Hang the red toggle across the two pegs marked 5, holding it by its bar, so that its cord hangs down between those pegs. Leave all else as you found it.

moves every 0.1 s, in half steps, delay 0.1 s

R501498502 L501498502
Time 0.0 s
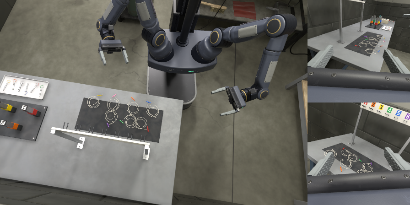C571 R460718375532507406414461468110e485649437 L587723324404507472472500596110e642662393

R501494502 L501494502
R501482502e500482500 L501480502e500482500
R501464502e497464499 L501464502e500464500
R501450502e503452501 L501450502e500452500
R501442502e509452510 L501444502e500450506
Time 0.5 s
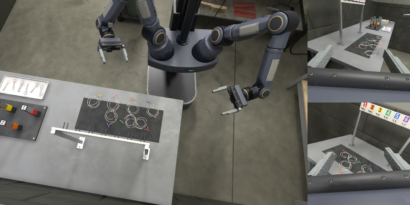C571 R460712375532507406414461467110e486643438 L587717324404507472472500596110e642655394

R501446502e506454506 L501446502e499452504
R501454504e500456500 L501452502e500454500
R499456503e499456498 L499456503e499456498
R499460503e494458494 L499460503e501458496
R501472502e487464487 L501472502e501466491
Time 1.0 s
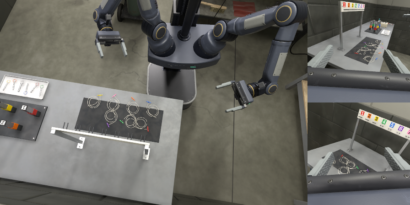C571 R460699375532507406414461467110e486632438 L587704324404507472472500596110e642643394

hold
hold
L501500504
hold
hold
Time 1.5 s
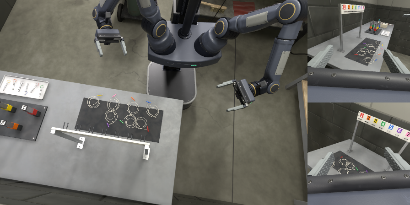C571 R461698375532507406414462467110e485629437 L587704324404507472472500596110e642642393

B501497497
B503488485
B505475468
L492498501 B508461452
B510451441
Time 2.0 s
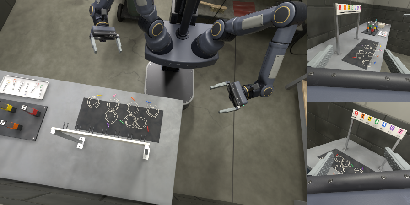C571 R447698382525507403411461474110e475629441 L569703321402507480480500598110e629641385

B510445432
B510444430
B510447435
B509454443
B506467458
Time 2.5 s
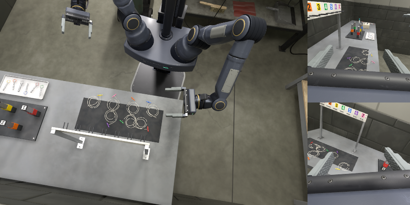C571 R407698406502507400408462495110e450629457 L511704319400507503503500600110e586641368

B504479474
hold
hold
hold
hold
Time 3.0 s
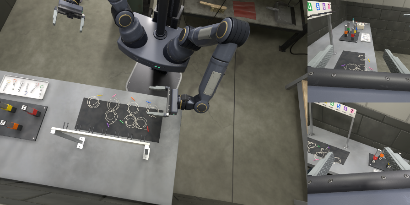C571 R401698412498507400408461499110e445629461 L502704320401507507507500600110e578641366

hold
hold
hold
L499516496501498492495
L496536488499496480483
L491564476501494466500
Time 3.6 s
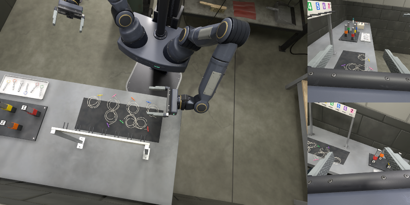C571 R401698412498507400408461499110e445629461 L501706320401511507507500600110e577642366

L491582466501492456470
L489598460502492448500
L491602459502490445481
L492602461502490445500
L496602462501490443487
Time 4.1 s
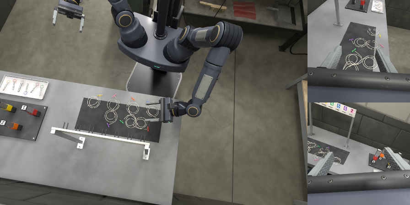C571 R401698412498507400408461499110e445629461 L498729310414550501499497600067e567644360

L499600463499490444500
L500596464501490446489
L502594468500492449500
L505584473501492453496
L506562482500494464500
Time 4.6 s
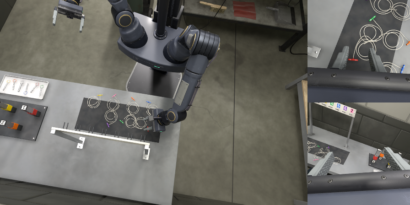C571 R401698412498507400408462499110e445629461 L498754301446584496490498600038e545650354

L504540489499496476500
L503520495499498488500
hold
hold
L501498502500500500500
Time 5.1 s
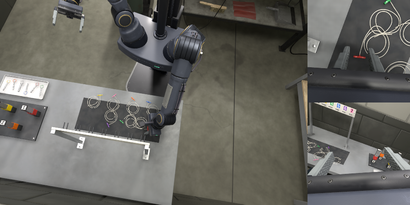C571 R401698412498507400408462499110e445629461 L498762298459591495488500599039e538652354

hold
L504502502
L507506505500502500500
L508508507502504499500
L508508507
L508510507500504500500
L507510505
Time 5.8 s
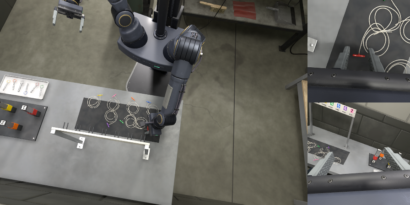C571 R401698412498507400408462499110e445629461 L500764299460592496489500599039e538653353

L505510503500502500500
L504510502
L504508502
L504506502
L501506502
